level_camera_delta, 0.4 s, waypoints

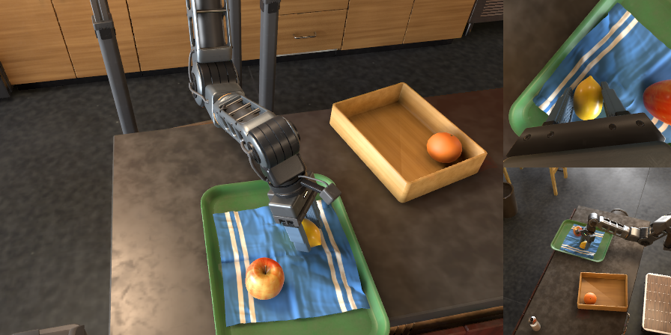R 112 721 512, 33 93 -16, -46 1 -89, 51. Camera 750, 0 72 69, 100 0 0

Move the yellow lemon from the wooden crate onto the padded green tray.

R500500500500500500524
